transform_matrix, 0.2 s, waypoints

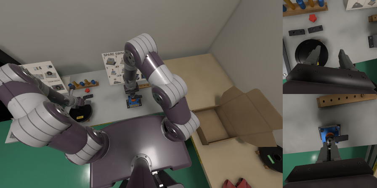R 381 -20 175, 1 0 -100, 6 -100 0, 12. L 394 335 172, 36 -14 -92, -35 -94 1, 60. Base. Camera 5 -11 900, 45 -9 -89, -20 -98 0
right matrix: 0.998 0.057 0.006 0.381 0.057 -0.998 -0.002 -0.020 0.006 0.003 -1.000 0.175; gripper: 0.012
left matrix: 0.864 -0.353 0.359 0.394 -0.323 -0.936 -0.141 0.335 0.386 0.006 -0.922 0.172; gripper: 0.060
base: 0.000 0.000 0.000

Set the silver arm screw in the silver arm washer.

right matrix: 0.998 0.057 0.005 0.382 0.057 -0.998 -0.003 -0.020 0.005 0.003 -1.000 0.170; gripper: 0.000
left matrix: 0.864 -0.353 0.359 0.395 -0.323 -0.936 -0.140 0.335 0.385 0.005 -0.923 0.172
